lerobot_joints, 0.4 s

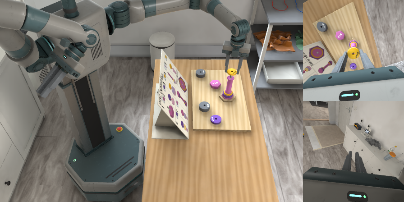R joints 155 21 -129 134 -55 111 -23, 360 -323 535, -3 -85 -52, -99 -6 16, 14. L joints 87 73 -88 89 89 -89 136, 565 574 215, 0 0 -100, 87 49 0, 49. Torso joints 775. Base. Camera 1234 -529 1290, -54 44 -72, 67 74 -5
{"right_j1.pos": 154.9, "right_j2.pos": 21.5, "right_j3.pos": -129.3, "right_j4.pos": 133.9, "right_j5.pos": -55.1, "right_j6.pos": 111.0, "right_j7.pos": -22.8, "right_grip.pos": 11, "left_j1.pos": 86.8, "left_j2.pos": 72.5, "left_j3.pos": -87.9, "left_j4.pos": 89.3, "left_j5.pos": 89.0, "left_j6.pos": -89.0, "left_j7.pos": 136.3, "left_grip.pos": 38, "t1.pos": 775.1, "forward.pos": 0.0, "left.pos": 0.0, "turn_left.pos": 0.0}

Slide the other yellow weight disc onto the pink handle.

{"right_j1.pos": 154.9, "right_j2.pos": 21.5, "right_j3.pos": -129.3, "right_j4.pos": 133.9, "right_j5.pos": -55.1, "right_j6.pos": 111.0, "right_j7.pos": -22.8, "right_grip.pos": 11, "left_j1.pos": 86.1, "left_j2.pos": 72.5, "left_j3.pos": -88.0, "left_j4.pos": 89.2, "left_j5.pos": 88.8, "left_j6.pos": -88.2, "left_j7.pos": 136.3, "left_grip.pos": 31, "t1.pos": 775.2, "forward.pos": 0.0, "left.pos": -0.1, "turn_left.pos": 0.0}
